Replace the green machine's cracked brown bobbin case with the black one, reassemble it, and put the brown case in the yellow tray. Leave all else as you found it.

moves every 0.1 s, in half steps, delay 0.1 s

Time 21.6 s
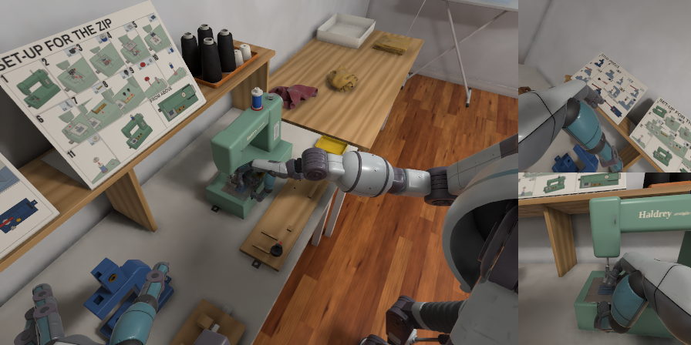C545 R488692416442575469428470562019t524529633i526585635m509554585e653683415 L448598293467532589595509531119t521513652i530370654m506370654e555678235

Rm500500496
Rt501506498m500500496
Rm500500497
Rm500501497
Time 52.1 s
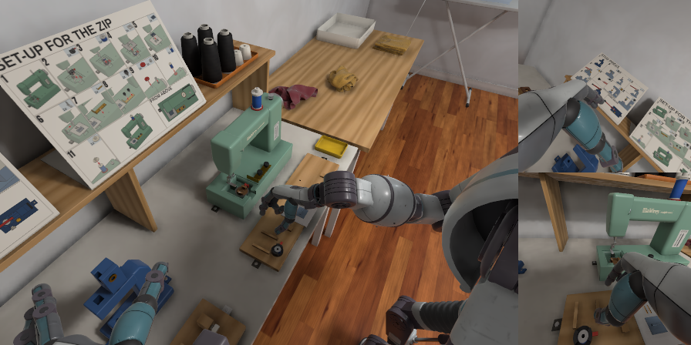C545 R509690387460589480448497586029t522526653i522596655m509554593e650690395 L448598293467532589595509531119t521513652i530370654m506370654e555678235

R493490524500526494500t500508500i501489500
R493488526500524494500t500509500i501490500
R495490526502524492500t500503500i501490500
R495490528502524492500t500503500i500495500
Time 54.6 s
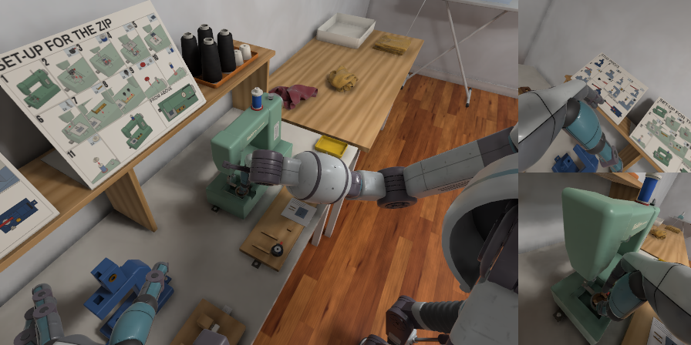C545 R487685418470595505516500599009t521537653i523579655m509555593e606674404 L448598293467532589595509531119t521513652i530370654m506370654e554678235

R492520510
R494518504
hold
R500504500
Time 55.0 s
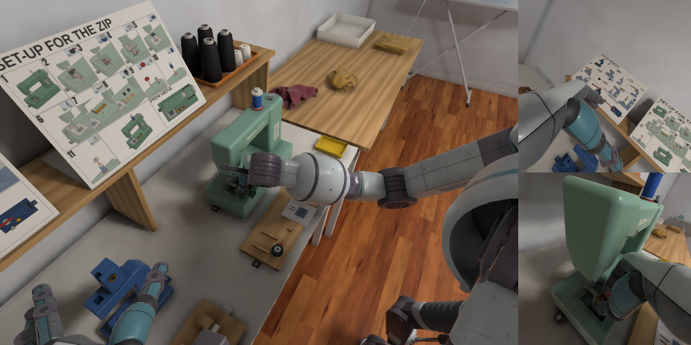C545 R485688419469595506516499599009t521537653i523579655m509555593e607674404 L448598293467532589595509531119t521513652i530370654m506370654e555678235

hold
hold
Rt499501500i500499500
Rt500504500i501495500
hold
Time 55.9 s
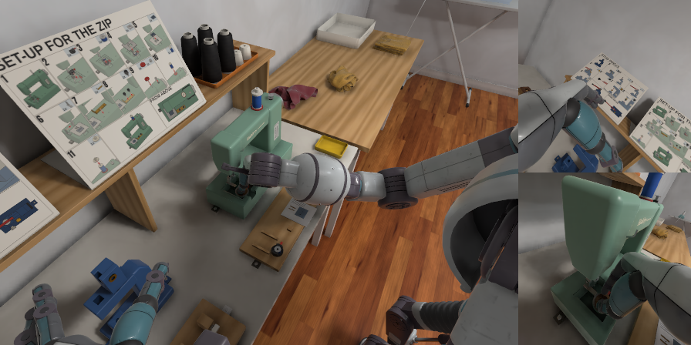C545 R486688419469595506516499599002t522541654i524573656m509555593e607674404 L448598293467532589595509531119t521513652i530370654m506370654e555678235

Rt499503499i500496499
Rt500508497i501491497m500500497
Rt501513496i502486495m500499496
Rt501515495i503484494m500499496
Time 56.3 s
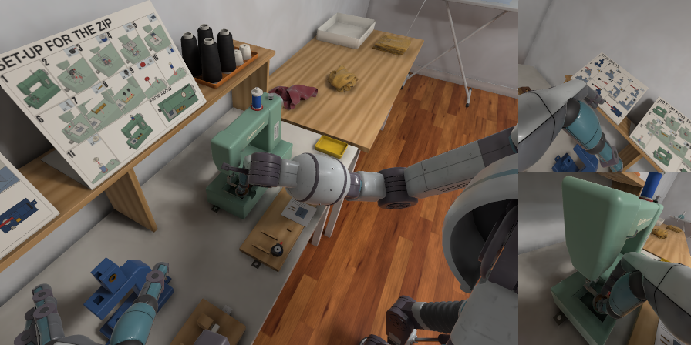C545 R486688420469595506516499599002t522541654i524573656m509554591e607674404 L448598293467532589595509531119t521513652i530370654m506370654e555678235

R500506500m500500496
Rm500500496
Rm500500496
R500504500
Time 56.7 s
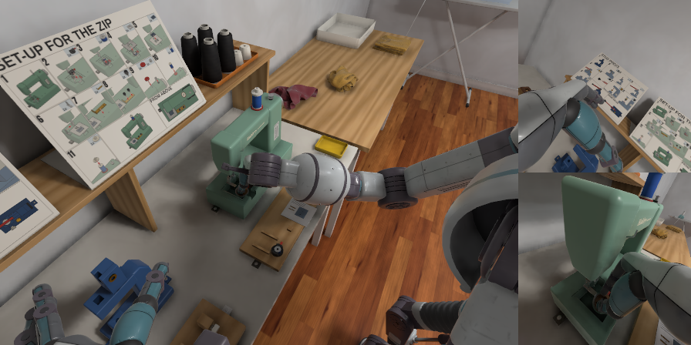C545 R486688420469595506516499599002t522540653i525572655m509554585e607674404 L448598293467532589595509531119t521513652i530370654m506370654e555678235

Rm500500496
hold
Rm500500496
hold
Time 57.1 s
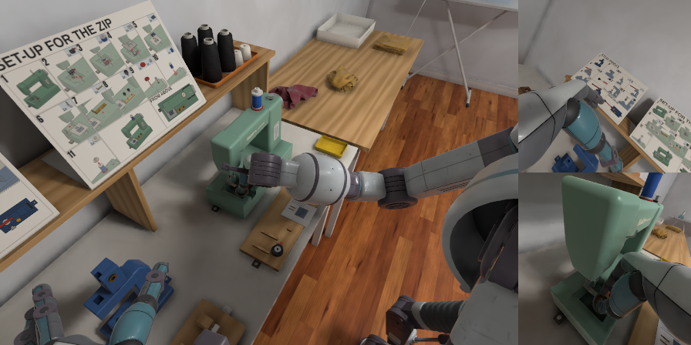C545 R486688420469595506516499599002t522540653i525572655m509554581e607674404 L448598293467532589595509531119t521513652i530370654m506370654e555678235

Rm500501498
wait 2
R500496500
R500488500
R498480500t501514496i502487495m500501499
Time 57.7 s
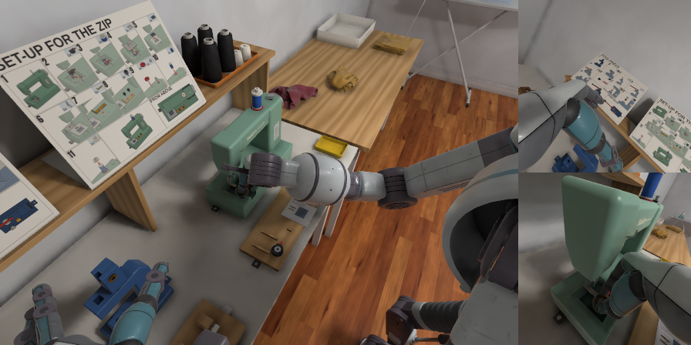C545 R486687420469595506516499599003t522540653i525572655m509555579e607674404 L448598293467532589595509531119t521513652i530370654m506370654e555678235

R500476498t501509498i501491497
R504474496t501508498i501493498e494492508
R508474496
R506482498m500500501
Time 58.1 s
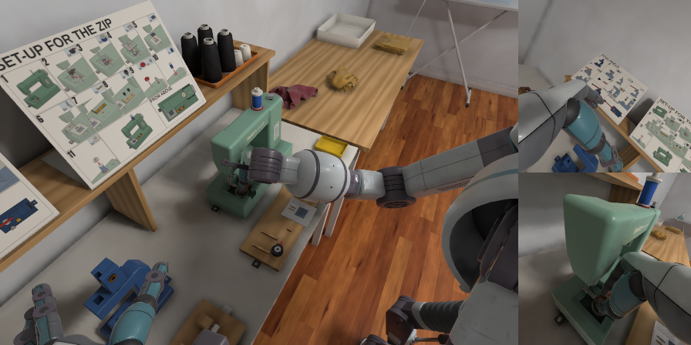C545 R486682419469595506516499599003t521540653i525572655m509556578e605673406 L448598293467532589595509531119t521513652i530370654m506370654e555678235

hold
hold
hold
hold
R520500491
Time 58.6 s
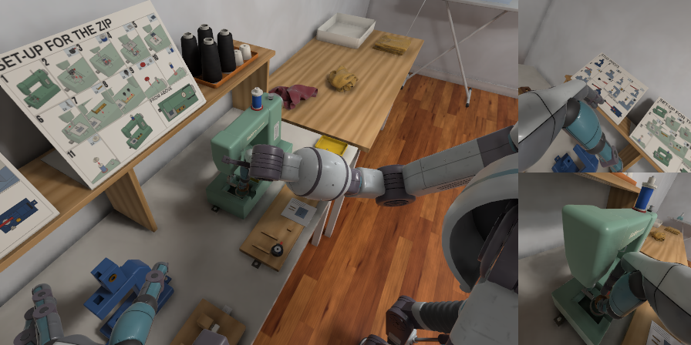C545 R487681419469595506516499599003t521540653i525572655m509556579e605673406 L448598293467532589595509531119t521513652i530370654m506370654e555678235

R541500483
R569500472e550526500
R587498471t501509498i500491497e564530504
R600502489500498500500t501511497i501490496e580528513
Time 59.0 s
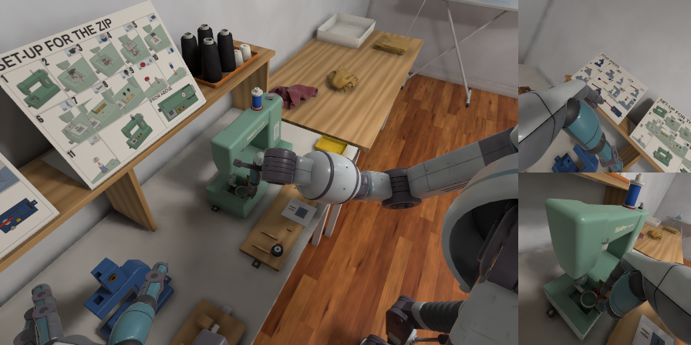C545 R499680414469595506516499599003t521540653i525572655m509556579e615678405 L448598293468532589595509531119t521513652i530370654m506370654e555678235

R601504517500496500500t501512497i501488496e591524527
R592508551500494498500t502514496i502487496e595512543
R580512571500492498500t502515495i502486495m500500499e594504549
R571508584500490498500t502516495i502485495e594496553
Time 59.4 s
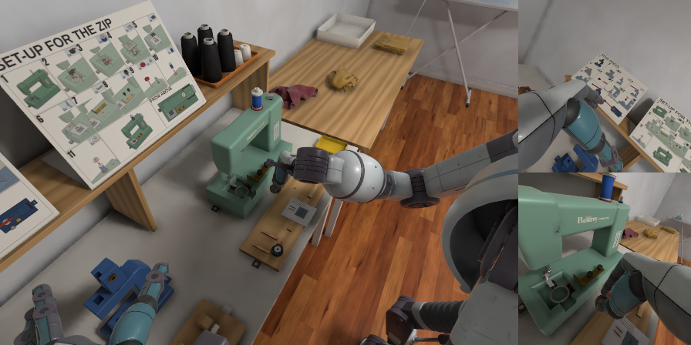C545 R517682422468595505512498599003t520540653i524572655m509556579e634681413 L448598293467532589595509531119t521513652i530370654m506370654e555678235

R571510586500490498500e596494551
R571508588500492500500t502514496i502486495e598488549
R571510586500492500500t502513497i502488496e602484547
R571510584500490500500t502508498i501492498e601480545
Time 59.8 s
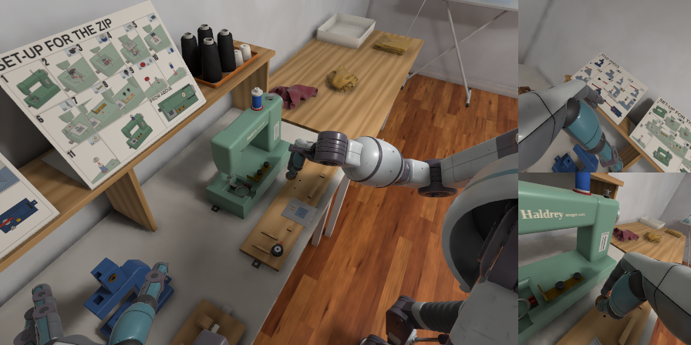C545 R532684439469595503505499600003t520540653i524572655m509556578e653679423 L448598293467532589595509531119t521513652i530370654m506370654e555678235

R571510584500490500500i501493498e601476541
R571510584500492500500m500500501e601472537
R569506586500492502500e599466535
R571510586500492500500e599462533
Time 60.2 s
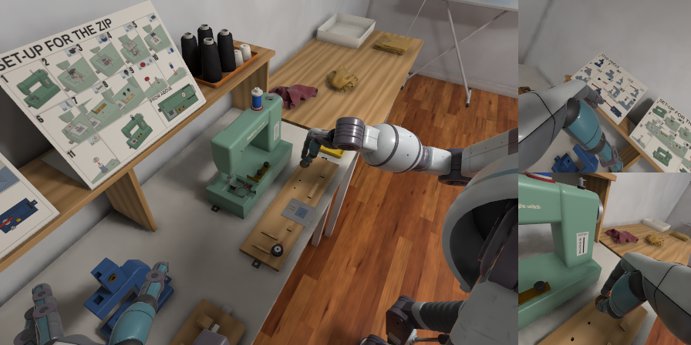C545 R546686456469595501498499600003t521540653i524573655m509556579e673673431 L448598293467532589595509531119t521513652i530370654m506370654e555678236

R571510586500490500500i501492497e599458531
R571508586500490500500i501492498e595454529
R571508584500492502500e593450525
R569508582500492502500t502510497i502490497e589448523
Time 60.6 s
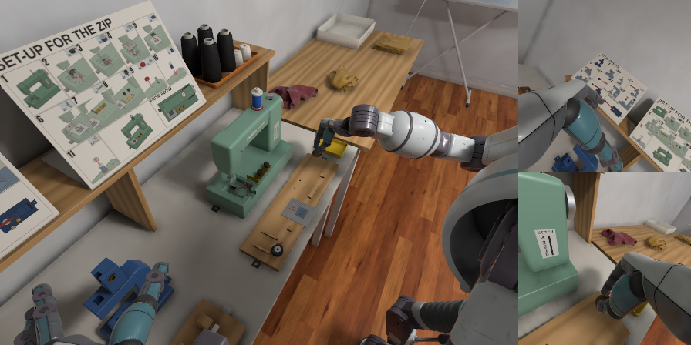C545 R560688473469595498492499600003t521540653i524572656m509556579e693664437 L448598293468532589595509531119t521513652i530370654m506370654e555678235

R565508580502492500500t502511497i502489496e581446519
R554508564500492500500t502513497i502488496m500500499e562456514
R537502545t502514496i502486495e544468509
R519504521t502516496i502485495
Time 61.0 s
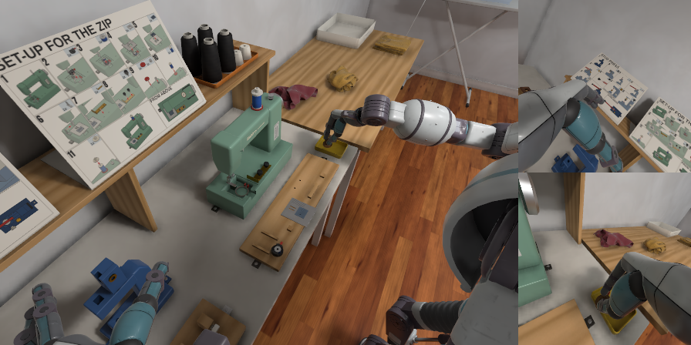C545 R571689486469595496487499599003t521540654i524572655m509556579e705655440 L448598293467532589595509531119t521513652i530370654m506370654e555678236

R506500508502500500500t501511497i501489497
Rt502508498i501493498
Rm500500501
hold
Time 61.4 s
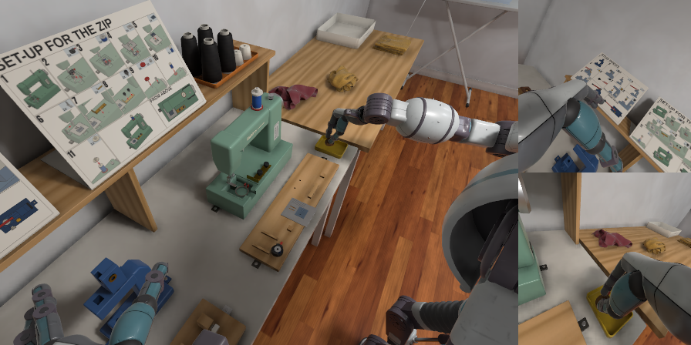C545 R572689487469595497487499599003t521541654i524572656m509556579e706654440 L448598293467532589595509531119t521513652i530370654m506370654e555678235

hold
R508504512
R519508521
R527518531
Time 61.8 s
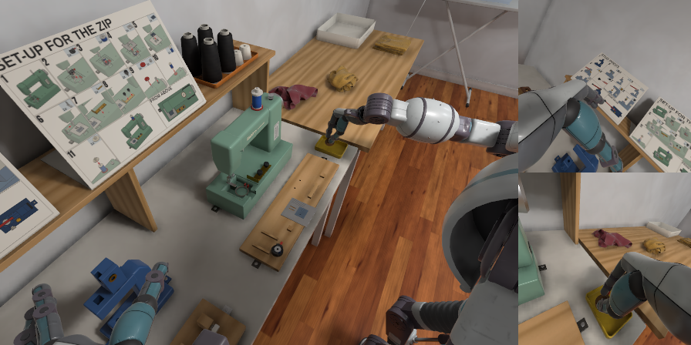C545 R574690489469595497487499599003t521541654i524572656m509556579e708653440 L448598293467532589595509531119t521513652i530370654m506370654e555678236

R527528531
R519538521
R508544508
R500536500
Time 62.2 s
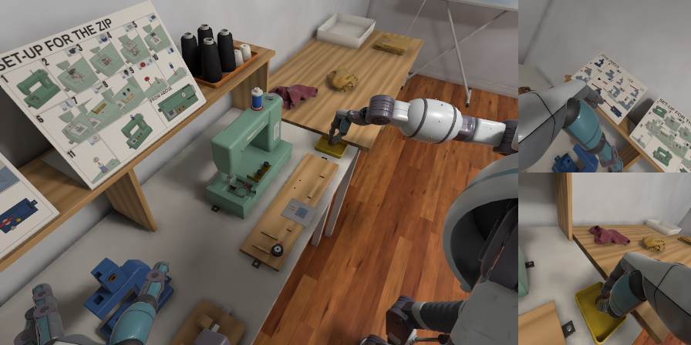C545 R577697494469595497487499599003t521541654i524572656m509556579e711653439 L448598293467532589595509531119t521513652i530370654m506370654e555678235

R500524498
R500512500
hold
hold
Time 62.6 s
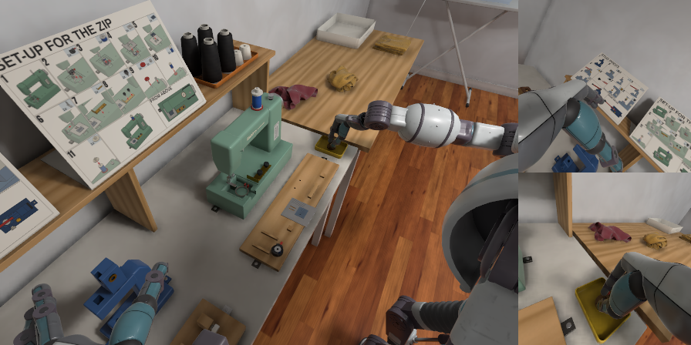C545 R577700494469595497487499599003t521541654i524572656m509556579e711654437 L448598293467532589595509531119t521513652i530370654m506370654e555678235

hold
R500502500
R500504500
hold
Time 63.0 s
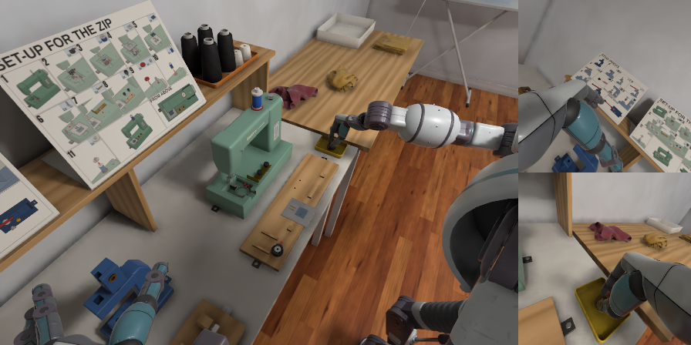C545 R577701494469595497487499599003t521541654i524572656m509556579e711654437 L448598293467532589595509531119t521513652i530370654m506370654e555678236

R500504500
Rt501509498i501491497
Rt501510497i501490496
R500502500t501511497i501489496
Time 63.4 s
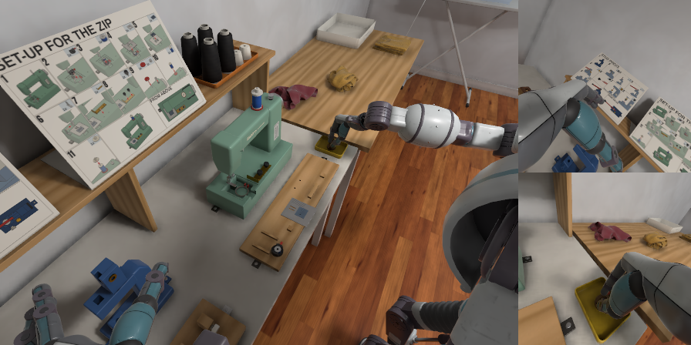C545 R577701494469595497487499599003t521541654i524573655m509556579e711654437 L448598293467532589595509531119t521513652i530370654m506370654e555678236

R500500500t501506498i501494498m500500502
R500498500t500498499i499504499m500500505
Rt500492500i499511500m500499507
Rt500491500i499512500m500499510
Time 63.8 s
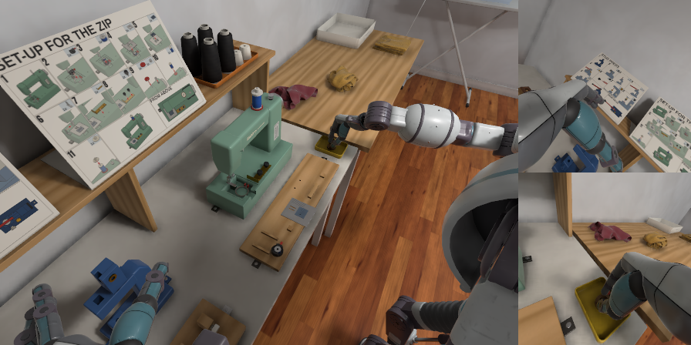C545 R577701494469595497487499599011t521536653i523580655m509555586e711654437 L448598293467532589595509531119t521513652i530370654m506370654e555678235

Ri499508500
Rm500499505
Rm499500502
hold
R500498500i500499500e502494506
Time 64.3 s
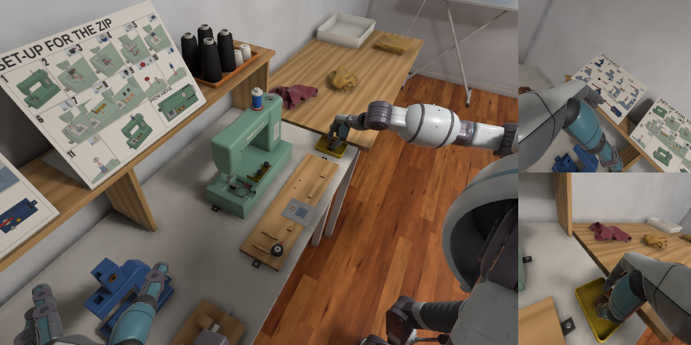C545 R577701494469595497487499599017t521532653i523585655m508554592e711654437 L448598293467532589595509531119t521513652i530370654m506370654e555678235

R500494500
R500482500
R500472500
R500464500
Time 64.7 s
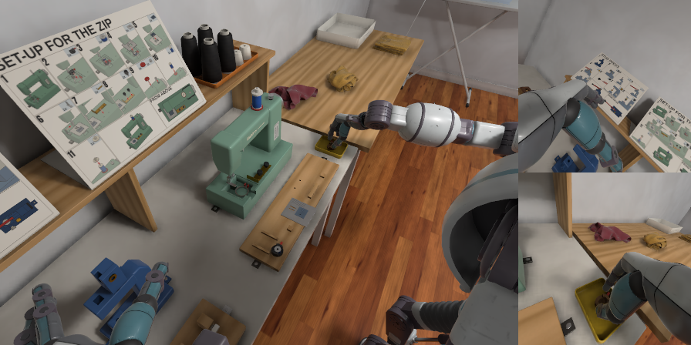C545 R577697494469595497487499599017t521531653i523584655m508554593e711653439 L448598293467532589595509531119t521513652i530370654m506370654e555678235

R500466500
R500478500
R500492500
R500500500
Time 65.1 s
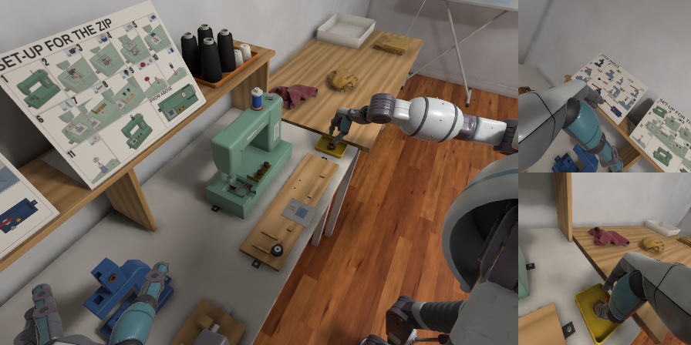C545 R577693494469595497487499599017t521531653i523584655m508554593e711651440 L448598293467532589595509531119t521513652i530370654m506370654e555678235

hold
R498500498t500501500i500499500
R491500482t500505500i500496500
R481498461500502500500
R470498433500504500500t500501500i500498500e476530485
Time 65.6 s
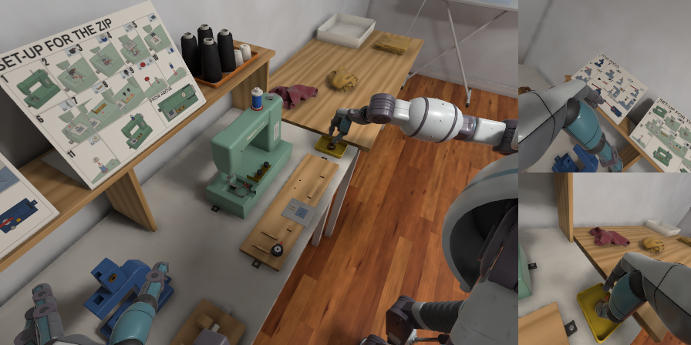C545 R576693490469595497487499599012t521535653i523581655m508554593e710653439 L448598293467532589595509531119t521513652i530370654m506370654e555678235

R459498411500506500500t501505499i501494499m500500498e463540479
R455498401500506500500t500499500i500500501m500500501e453548475
R453500399500506500500t500504499i500496499m501500500e447554470
R453500401500506498500t500499500i500501500m500500501e441554468
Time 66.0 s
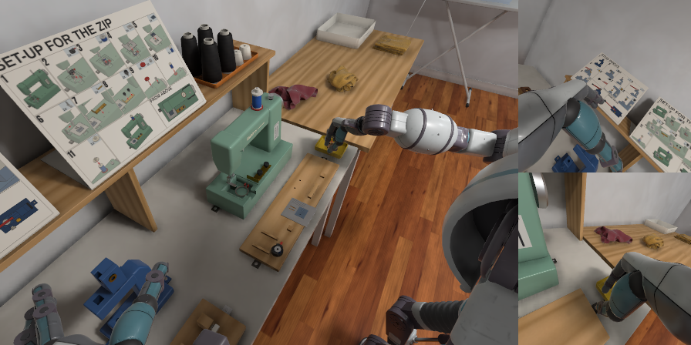C545 R567692471468595499492498600009t522537653i523579655m508554592e701662434 L448598293467532589595509532119t521513652i530370654m506370654e555678235

R453498401500506498500e437552466
R453498399498506498500t500499501e435550464
R455500399498506500500e433550462
R453498399500506500500e429546460
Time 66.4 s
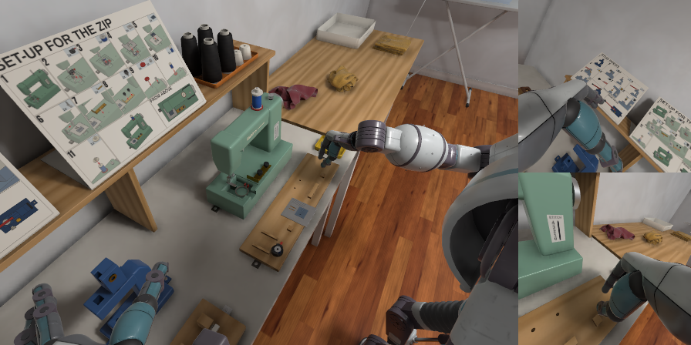C545 R558691451468595500496499600009t521537653i524579655m508554593e689673427 L448598293467532589594509532119t521513652i530370654m506370654e555678235

R453500399500506498500e427544456
R451496400500506498500e422540452
R453500399498506498500e422540450
R453500399498506500500e424538448
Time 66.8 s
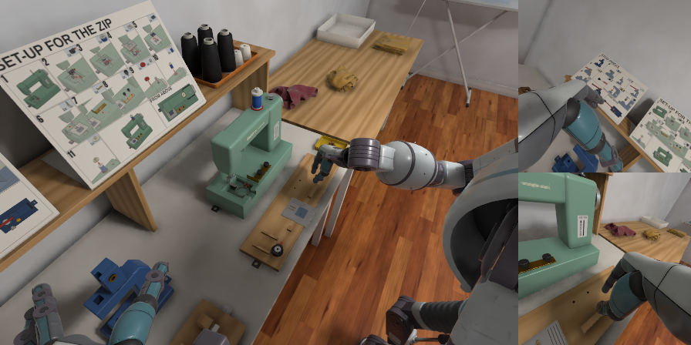C545 R547691428468595502501499600009t521537653i524579655m508555593e673681417 L448598293467532589595509532119t521513652i530370654m506370654e555678236

R453498399500506500500e422532446
R453496399500506498500e422528444
R453498401500506498500e422524442
R453500401e424522440
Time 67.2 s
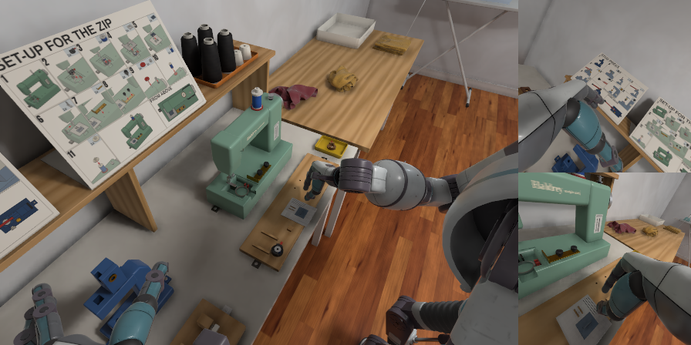C545 R538691408469595503505498600009t521537653i524579655m508555593e658687406 L448598293467532589595509532119t521513652i530370654m506370654e555678235

R453498399500506500500e426518440
R455500399498506500500e429518422
R455498399498506500500e436522388
R455500399498506498500e444520364
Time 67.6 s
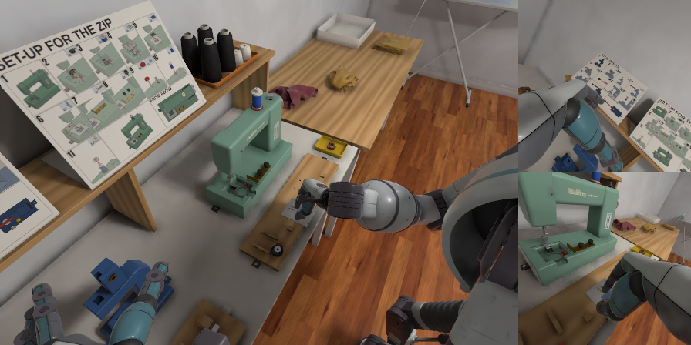C545 R530690390469595504509499600009t521537653i524579655m508555593e643691389 L448598293467532589595509532119t521513652i530370654m506370654e555678235

R455498399500506498500e448512364
R455498401502506500500e452502377
R459504409500506500500e459498397
R470514437e474496447
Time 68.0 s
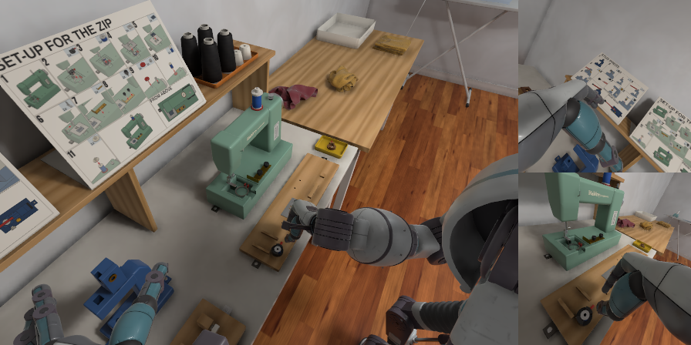C545 R520690370469595505513499599009t521537653i524579655m508555593e633692364 L448598293467532589595509532119t521513652i530370654m506370654e555678235

R485526466e492498494
R496522492e502500514
R500510500e502500510
R500500500500500502500
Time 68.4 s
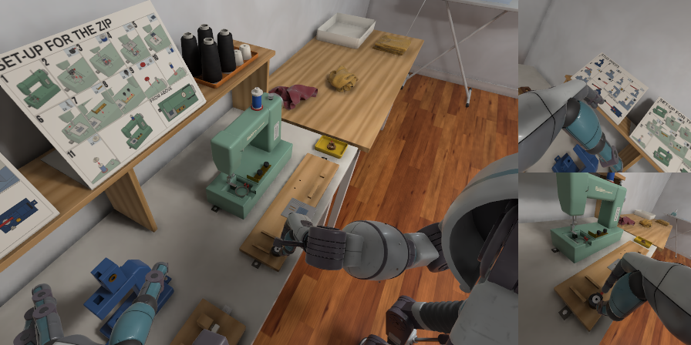C545 R518694366469595505514499599009t521537653i524579655m508555593e632692364 L448598293467532589595509531119t521513652i530370654m506370654e555678236

hold
hold
hold
R486510506500502500500e488498514
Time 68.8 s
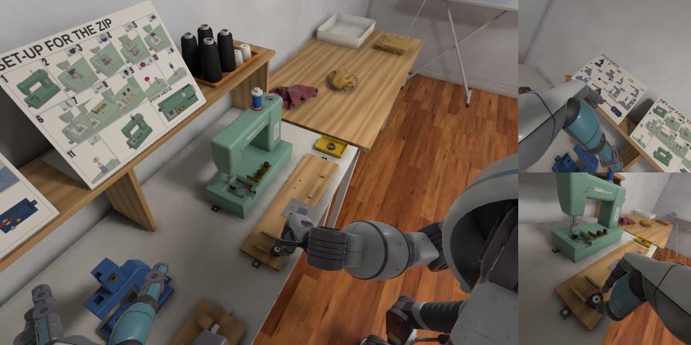C545 R518694366469595506514499599009t521537653i524579655m508555593e632692364 L448598293467532589595509531119t521513652i530370654m506370654e555678235

R474518513500504500500e477494529
R476524511e481494533
R488522504e495496526
R498514502e503500516
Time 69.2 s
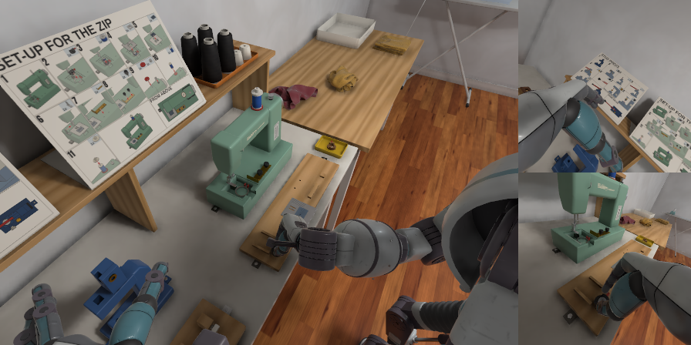C545 R514698368469595506516498599009t522537653i524579655m508555593e629691369 L448598293467532589595509531119t521513652i530370654m506370654e555678236

R502506500500500502500t500499500e502502506
Re504502502
R500506500500500500500
Rt498500500
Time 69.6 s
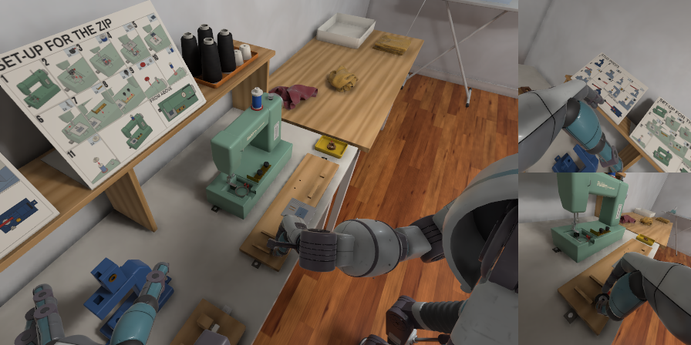C545 R514698368468594506516499599008t522538653i524579655m508555593e629691370 L448598293467532589595509531119t521513652i530370654m506370654e555678235

R500504502t499504500i500496500
hold
Ri500496500
Rt499504500i500496500
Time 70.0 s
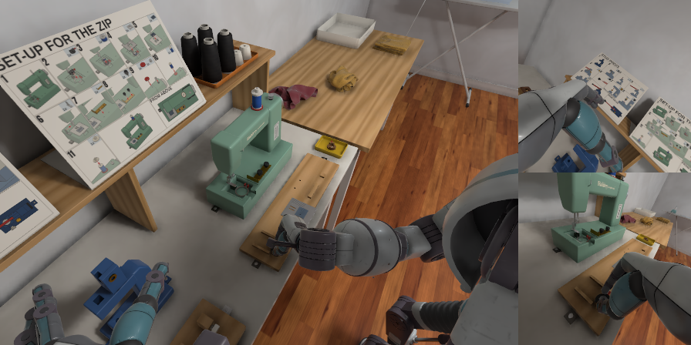C545 R514698368468594506516499599004t522541653i524575655m508554593e629691370 L448598293467532589595509531119t521513652i530370654m506370654e555678235

Ri500496500
Rt499504500i501495500
Rt499503499i500497499
Rt500508497i501493497m500500498
